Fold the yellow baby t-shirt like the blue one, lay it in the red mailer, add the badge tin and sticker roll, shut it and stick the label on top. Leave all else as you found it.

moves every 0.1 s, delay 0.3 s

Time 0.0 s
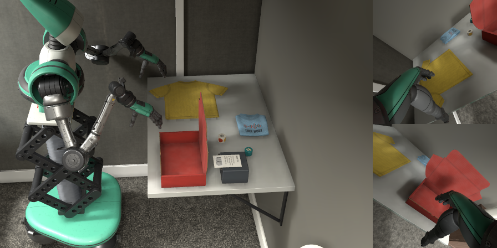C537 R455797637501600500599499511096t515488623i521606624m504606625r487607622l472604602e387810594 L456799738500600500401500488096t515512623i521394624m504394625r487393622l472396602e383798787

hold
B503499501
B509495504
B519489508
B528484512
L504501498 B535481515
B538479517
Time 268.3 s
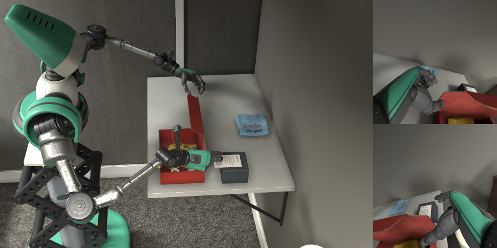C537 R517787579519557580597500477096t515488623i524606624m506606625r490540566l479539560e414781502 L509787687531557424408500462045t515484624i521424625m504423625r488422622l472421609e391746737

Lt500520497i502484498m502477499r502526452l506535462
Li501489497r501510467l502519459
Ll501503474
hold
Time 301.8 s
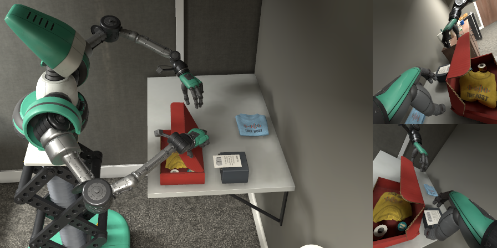C537 R509791594516594530547466582066t515506624i524587625m506588625r490540566l479540559e429770506 L506791666519594471446535577066t515493625i524413626m506412626r490460566l479461560e411732728

hold
hold
hold
L499499503
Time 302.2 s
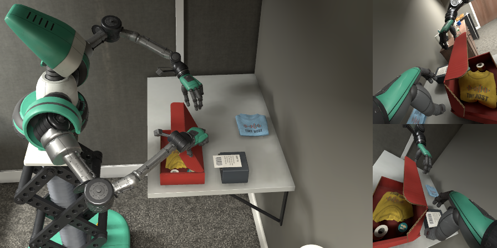C537 R509792595516594530545466583066t515506624i524587625m506588625r490540566l479540559e429770506 L506792665519594471448535578066t515493625i524413626m506412626r490460566l479461560e412731728

L499497511502499500500
L498493523504497499500
Re500500500 L497489537505495498500e482489508
L493487549506494498500e475489511
L489486558507493498500e469492513
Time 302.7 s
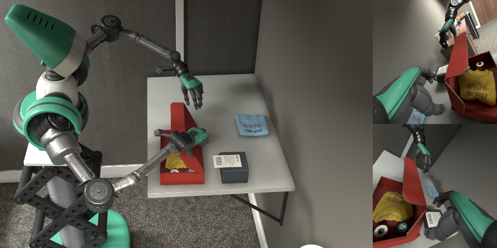C537 R509792595516594530545466582066t515506624i524587625m506588625r490540566l479540559e429770506 L506791669520594474447533578066t515493625i524413626m506412626r490460566l479461560e409730729

L484487563507491499500e465496514
L480488564506490499500e459500514
L476490561504490500500e459504512
Re501498499 L474496554503490500500e460513511
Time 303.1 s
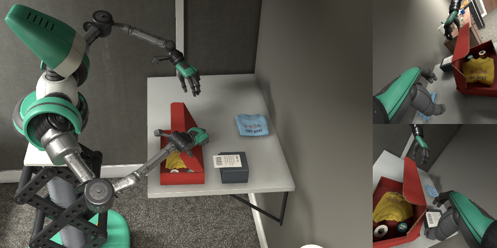C537 R509792595516594530545466582066t515506624i524587625m506588625r490540566l479540559e429771506 L503786689525595483441529576066t515493625i524413626m506412626r490460566l479461560e401728733

L474500545501491501500e463518508
L476505534499492501500e468523506
L479509523498494501500e475527504
L484511513497496501500e481526502
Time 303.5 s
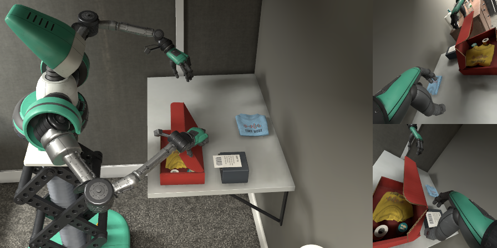C537 R509792595516594530545466582066t515506624i524587625m506588625r490540566l479540559e430770506 L493783713527596492431526568066t515493625i524413626m506412626r490460566l479461560e384730738

L488511506497498501500e487523500
L492510501497499501500e492521499
Re501502500 L496507498e495517499
L498504497e498511499
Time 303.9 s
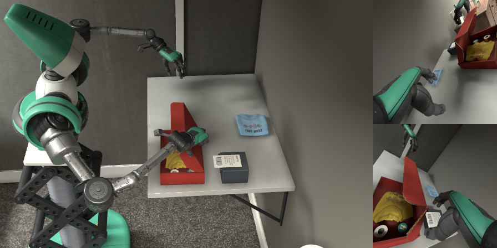C537 R509792595516594530545466582066t515506624i524587625m506588625r490540566l479540559e429769506 L485787722527596490426527561066t515493625i524413626m506412626r490460566l479461560e373740740

L499500498499500500500
hold
hold
hold
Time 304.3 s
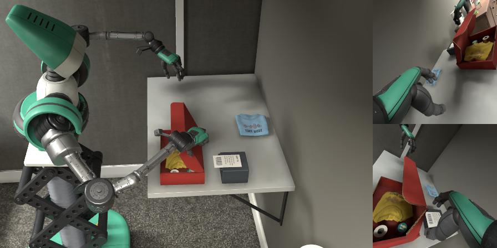C537 R509792595516594530545466582066t515506624i524587625m506588625r490540566l479540559e430770506 L483789721527596488425528560066t515493625i524413626m506412626r490460566l479461560e371747739

hold
L500500500
L500501500
L499504501499499500500e500509499
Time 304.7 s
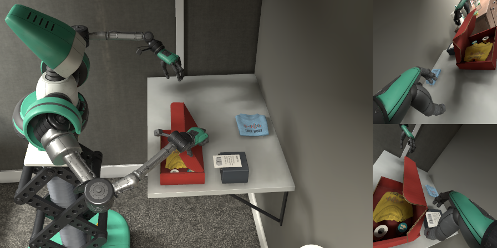C537 R509792595516594530545466582066t515506624i524587625m506588625r490540566l479540559e430770506 L483790721526596488425529560066t515493625i524413626m506412626r490460566l479461560e371748739

L500506501498498500500e500517498
L501509498496499500500e499524496
L503512494495500500500e503526495
L506513488495501501500e508528494
L510514480495502501500e513532492
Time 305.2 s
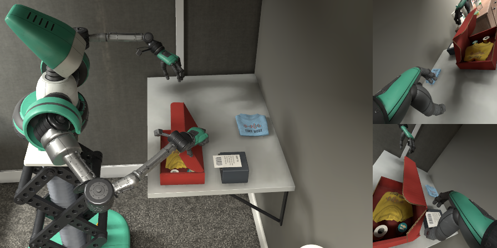C537 R509792595516594530545466582066t515506624i524587625m506588625r490540566l479540559e430770506 L483791722527595487424529558066t515493625i524413626m506412626r490460566l479461560e370751739

L516512471494504500500e519534489
L520510462494506500500e526532486
L523505454496508500500e532528484
L525500447497510500500e536524483
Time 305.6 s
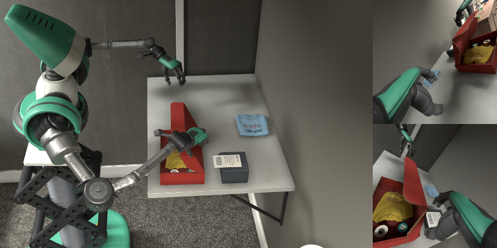C537 R509792595516594530545466582066t515506624i524587625m506588625r490540566l479540559e430770506 L485796717526595480424533557066t515493625i524413626m506412626r490460566l479461560e373762736

L525495443499511499500e539519482
L524491442500511498500e539512481
L521487444502511498500e537506482
L517486450503510498500e534502483
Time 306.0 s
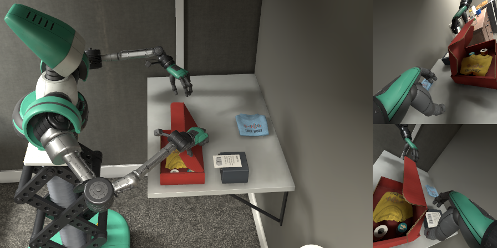C537 R509792595516594530545466583066t515506624i524587625m506588625r490540566l479540559e430770506 L495799696522593470432536564066t515493625i524413626m506412626r490460566l479461560e390776728

L513486458503509498500e529500485
L509487468502507498500
L505492479502504498500
L502496489
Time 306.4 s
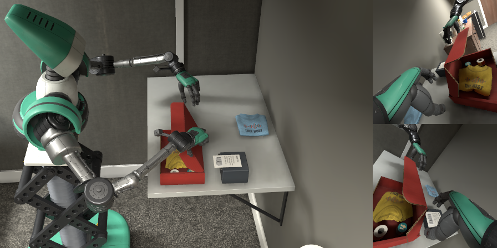C537 R509792595516594530545466582066t515506624i524587625m506588625r490540566l479540559e429770506 L504795674519593470443535574066t515493625i524413626m506412626r490460566l479461560e405777721

hold
hold
hold
Rt500499500i500501500
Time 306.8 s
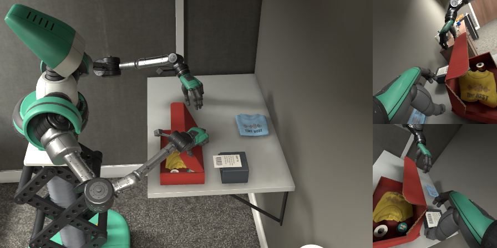C537 R509792595516594530545466582066t515506624i524587625m506588625r490540566l479540559e429770506 L506792667519594471448534578066t515493625i524413626m506412626r490460566l479461560e408777719

Rt500496501i499505501m500502500r500500503l500499501
Rt500490501i498511501m499508501r499499521l501497512 L500499500
Rt500485499i498515499m499514500r497522548l499507536
Rt500487498i498509499m498515500r497553551l495538546
Rt500492498i499506498m499511499r498564530l491565528 L500500500
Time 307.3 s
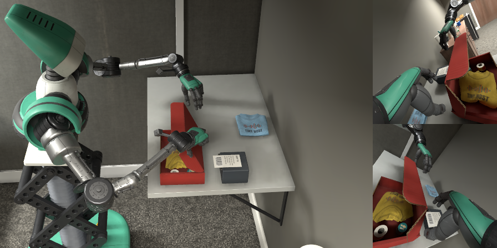C537 R509792595516594530545466582076t515501625i523594626m506591626r490538573l479538563e429770506 L506792667520594471448535578066t515493625i524413626m506412626r490460566l479461560e408777719

Rt500496499r500539507l494554505 L500500500500501500500
Rr501518497l499523495
Rr500508498l500508496
Rr500505499
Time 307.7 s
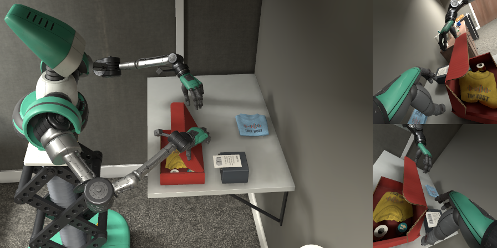C537 R509792595516594530545466582096t515488623i521602625m504606625r487599624l471596607e429770506 L506792667519594471448535578066t515493625i524413626m506412626r490460566l479461560e408777719

hold
hold
hold
hold
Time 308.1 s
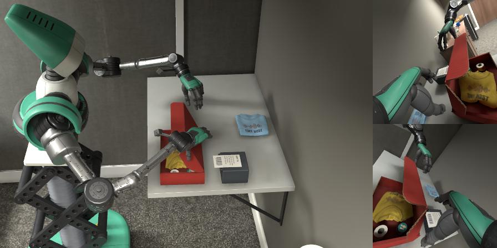C537 R509792595516594530545466582096t515488623i521601626m504607625r488607622l471604602e429770506 L506792667519594471448535578066t515493625i524413626m506412626r490460566l479461560e409777719

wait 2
R499502500t500511502i500497500m500494501r500495500l501496502 L499502500
R498504500t500516502i500492500m500488501r500489500l501492504 L498505499
R497506500499499500500t500515501i500493499m500488500r500488500l501492504 L498506499
R497505500t500509500i500495499m500489500r500488500l500494503 L498505498
R498505500t500503499i500499499m500496499r500495500l500493503 L498504498
R498505500t500502500i500497500m500495500r500495500l500496501 L497504498
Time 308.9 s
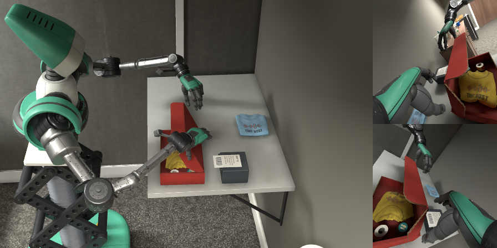C537 R509793595516594530545466582086t515497625i521596627m504600626r488601622l472600605e429770506 L506793666519594471448535578066t515493625i524413626m506412626r490460566l479461560e408777719

R497504500i500497500m500496500l500496501 L497504498
R497503500t500502500i500501500m499500500 L497504498
R497503501t500507500i500499500m499500500 L497504498501500501500
R497503501t499500500i500501500m500499500 L497503498
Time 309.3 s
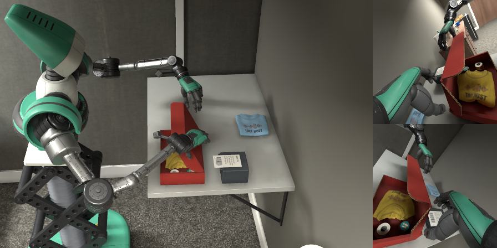C537 R508795595516594529544467583069t515506624i521590626m504590625r488589622l473590609e428771506 L505795666519594471448535578066t515493625i524413626m506412626r490460566l479461560e407778719

R497502501t500504500i500496500m500496500 L497502498
R497501501t500496500i500498500m500499500 L497501498
R497501502 L497501498
R496501502 L497501497
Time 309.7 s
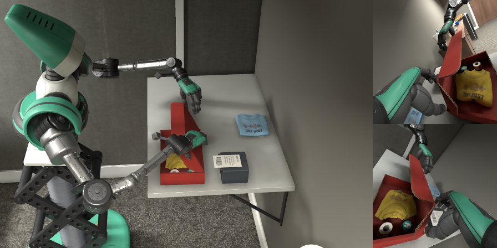C537 R506796595516594529544467583065t515509625i521590626m504588625r488588622l473586610e428771505 L504796665518594472448534578066t515493625i524413626m506412626r490460566l479461560e406779719

R496501503 L496501497
R496501504 L496501496
R496501505 L496501496
R496502505 L497501495
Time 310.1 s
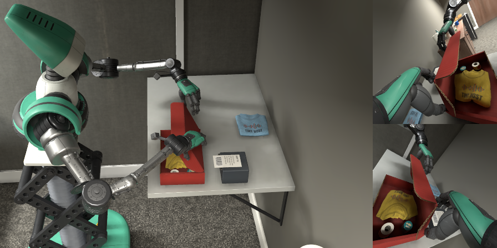C537 R505797596516594529544467583066t515507625i521588626m504587625r488588622l473586610e427771505 L502797664519594472448534579066t515493625i524413626m506412626r490460566l479461560e405779720

R497502506 L497501494
R497501506t501501500 L497501493
R497501506 L498501493t502499500
R497501506 L499501494t503498500
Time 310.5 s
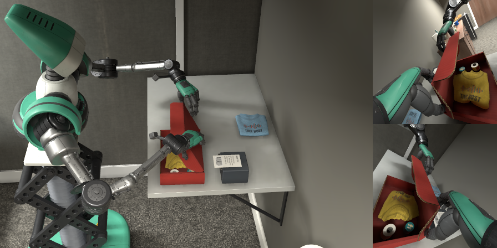C537 R504798598516594529544467583067t514505624i521588626m504587625r488588622l473586610e427772505 L501798662519594472448534579067t514494624i524413626m506412626r490460566l479461560e405780720

R498501506t503503500 L499501494
R499500506t504504500 L499501494t504495501
R499500506t505505501 L499500494t505494501
R499500506501500499500t505506501 L499500494t505493501
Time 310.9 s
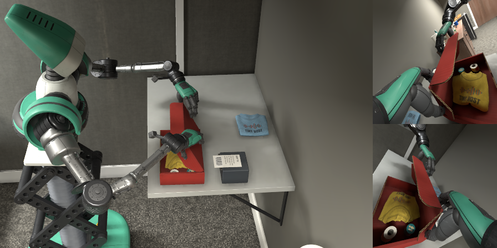C537 R503798600516594529544467583069t512503624i521588626m504587625r488588622l473586610e428772506 L501798660518594472448533579070t513497624i524413626m506412626r490460566l479461560e405780719

R499500505t504507501 L499500494t505493501
R499500504 L500500495t504493500
Rt503507500 L500500497
Lt503494500
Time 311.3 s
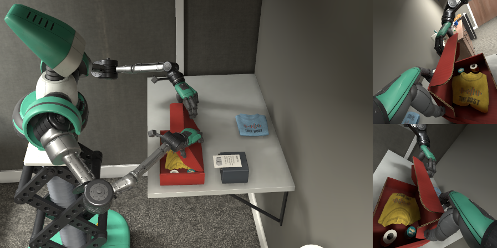C537 R502798602516594529544467583069t515503624i521588626m504587625r488588622l473586610e428773507 L500798658518594472448533579069t514496624i524413626m506412626r490460566l479461560e405780719

hold
hold
Rt502505500
L499499498499499500500
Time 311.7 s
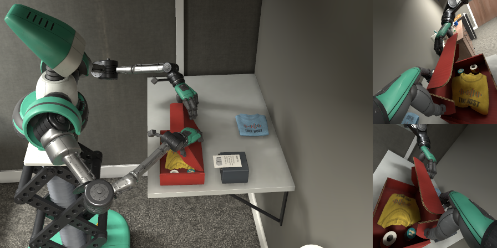C537 R502798602516594530544466583066t515506624i521588626m504587625r488588622l473586610e428773507 L500798657518594472448533579066t516494624i524413626m506412626r490460566l479461560e405780719

R498500500501501501500 L498500497t502494500
R496502500 L496502496499499499500
R494504500 L494504497
R493505500 L493506498
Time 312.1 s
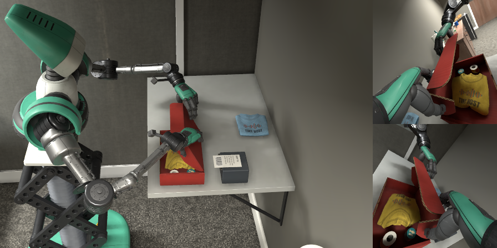C537 R502798602516594530544466583066t515507624i521588626m504587625r488588622l473586610e428773507 L500798657519594472448534578066t516494624i524413626m506412626r490460566l479461560e405780719

R492507500 L492507499
R491508500 L492508499t502495501
R491509500 L492509498
R492509501t502504501 L492510498
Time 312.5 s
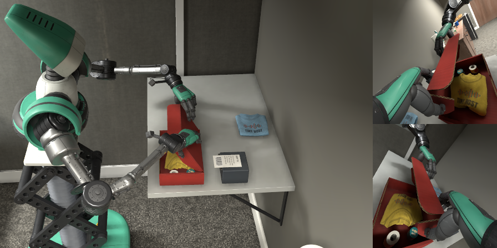C537 R500800602516594530545466583066t515507624i521588626m504587625r488588622l473586610e427773506 L498800656520594472448535578065t515493624i524413626m506412626r490460566l479461560e403781720

R492510501t502503501 L492510499t501496500
R493510500 L493510499
R493510500 L494510499
R494511500t502501500i500501500 L494511499t502497500
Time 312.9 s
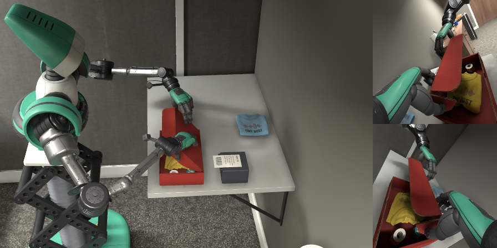C537 R497804602516594530545466583066t515507625i521588626m504587625r488588622l473586610e425774505 L495804656520594472448534578066t515493625i524413626m506412626r490460566l479461560e399782721

R494511500t501504500i500499500m500499500r500495500l499499499 L494511499
R494511500t500508500i500496500m500497500l499499499 L495511499
R495512500t501512500i500494500m500496500l500500499 L495511499t502498500
R496512500t501510500m500498500l500502498 L496511499
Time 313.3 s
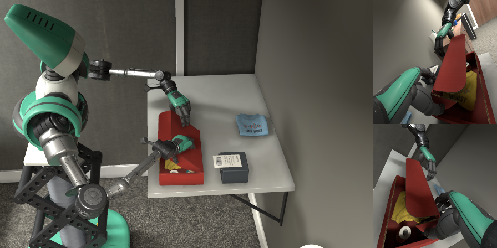C537 R494809602516594530545466583066t515506625i521588626m504587625r488587622l473585610e422775503 L492809656520594472448534578065t515493625i524413626m506412626r490460566l479461560e396783722

R496511500t501506500i500495500m500499500r500498500l499501498 L496511499e496500502
R497510500t500502500i500497500 L497509499
R499508500t501500500 L498506499
R499506500t501500500i500498500m500501500 L499504499
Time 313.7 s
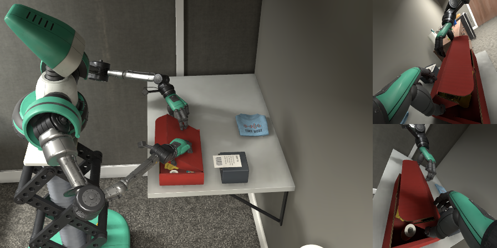C537 R492813602516594531545465582060t515510625i521587625m504584625r488583622l473582611e420776503 L490813656520594472448534578066t515494624i524413626m506412626r490460566l479461560e394784722

Rt501500500
Ri501498500
hold
Rt502502500i500499501
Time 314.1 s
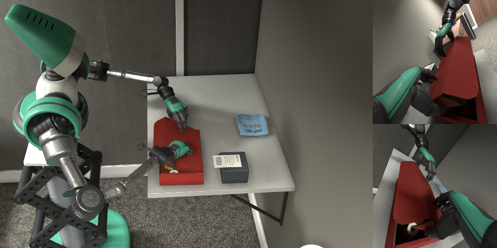C537 R491815602516594531545465582064t514507625i520588625m504584625r488582622l472583609e420776503 L489815656520594472448534578066t515494624i524413626m506412626r490460566l479461560e393784722

Rt502502500
Rt502502500i500499500
Rt502505500i500497500
Rt503509500i500495500m500499500
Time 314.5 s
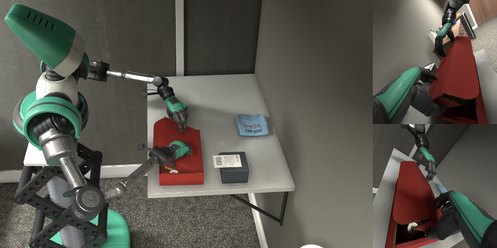C537 R491815602516594531545465582066t514506625i521588626m504585625r488582622l472583609e420776503 L489815656520594472448534578066t515494624i524413626m506412626r490460566l479461560e393784722

R500501500t503507500 L500500500
R500501498t502505500i500496500 L500501502
R500501496t502502500i501497500m500501500 L499501503
R500501495t501501500 L499501503
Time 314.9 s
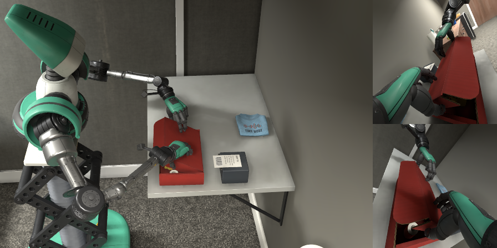C537 R491815602516594531545465582064t515508625i520588625m504584625r488582622l472583609e420776503 L489815656520594472448535578066t515494624i524413626m506412626r490460566l479461560e393784722

R500500496t501500500i500497500 L499501503
R500500497 L499501503
R500499497 L499501503
R501496497 L500501504
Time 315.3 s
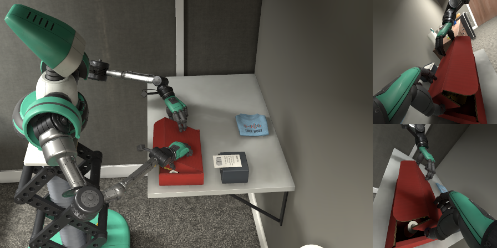C537 R491815600516594530545466583066t515507624i521589625m504585625r488582622l472583609e419776502 L489815657520594471448535578066t515493624i524412625m506412626r490460566l479461560e392784723

R501492498 L500501504i500502500
R500488498t500501500 L500501503t501500500
R500485499t500499500i501501500m500502500r500506500l500505500 L500500503t499502500i500503500
R500484499t500499500l500507500 L500500502
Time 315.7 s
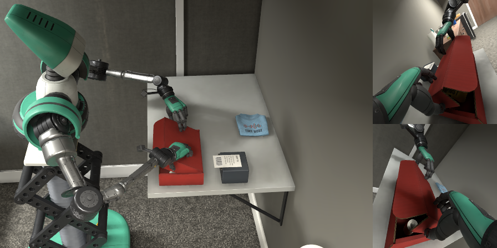C537 R492814599516594530545466583064t515507624i520587625m504585625r488582622l472583609e419775501 L489816658520594471448535578065t516491625i524411625m506412626r490460566l479461560e392784723

R500487500500501500500 Li500504500
Lt499501500
R500498500
hold
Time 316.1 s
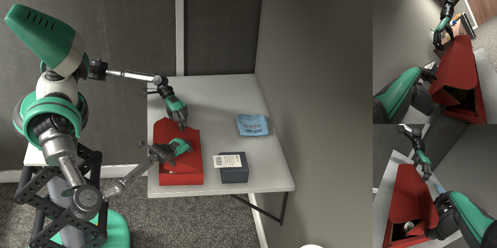C537 R491808599516594530545466582066t515506624i521587625m504587625r488587622l472590609e420773500 L489816659520594471447535578066t516493625i524411625m506412626r490460566l479461560e391783723

R500499500 L500500500i499504500
R499496501500502500500
R499492501499504501500
R498486502499507502500
R497481503498510503500
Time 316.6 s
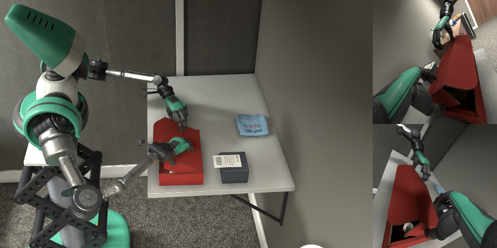C537 R491807599516594530546466582066t515506624i521587625m504587625r488587622l472590609e420773500 L489816659520594471447535578066t515493625i523413625m506412626r490460566l479461560e391783723

R495479505498513503500 Li501504501
R494480507498514503500
R494487509498515504500
R493494510497516504500 Li500503500
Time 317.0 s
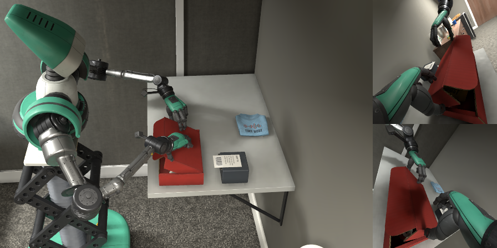C537 R490800600517595526558470576066t515506624i521587625m504587625r488587622l472590609e421772500 L489816659520594471447535578066t515493625i523413625m506412626r490460566l479461560e391783723

R492499513497516504500
R491499515497516504500
R490499518497516504500
R490499519497516504500
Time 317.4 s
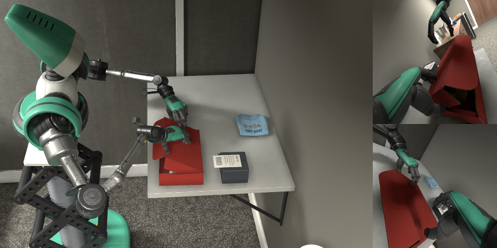C537 R488797603516597520573475564066t515506624i521587625m504587625r488587622l472590609e423774503 L489815659520594471447535578065t515493625i524413626m506412626r490460566l479461560e391783723

R489500521497515504500
R490499522497515504500
R491499522497515504500
R492500522497516504500
